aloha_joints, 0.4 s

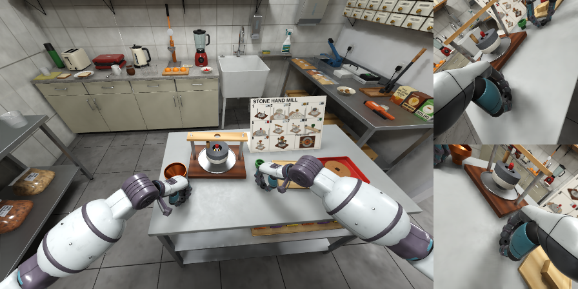R joints 25 53 -35 119 43 -59 15, 551 -218 23, -1 0 -100, 86 51 -1, 19, tips 21 38 153, 34 78 155, 9 76 154. L joints 14 45 -29 129 31 -67 19, 478 159 21, 0 0 -100, -87 49 -1, 19, tips 22 -38 152, 34 -78 154, 8 -77 154. Torso joints 554. Base. Head 1 44. Camera 130 1 688, 72 1 -69, 1 -100 0
[0.251, 0.791, -0.513, 2.253, 0.535, -1.172, 0.327, 0.16, 0.022, -0.038, 0.152, 0.034, -0.078, 0.154, 0.008, -0.077, 0.154, 0.443, 0.920, -0.605, 2.076, 0.748, -1.037, 0.262, 0.16, 0.021, 0.038, 0.153, 0.034, 0.078, 0.155, 0.009, 0.076, 0.154, 0.554, 0.000, 0.000, 0.000, 0.009, 0.767]

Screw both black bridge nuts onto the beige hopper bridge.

[0.292, 0.803, -0.494, 2.303, 0.577, -1.242, 0.348, 0.03, 0.023, -0.052, 0.148, 0.033, -0.070, 0.152, 0.009, -0.069, 0.152, 0.474, 0.939, -0.587, 2.119, 0.784, -1.088, 0.280, 0.04, 0.023, 0.054, 0.148, 0.032, 0.069, 0.152, 0.009, 0.069, 0.151, 0.554, 0.000, 0.000, 0.000, 0.009, 0.766]
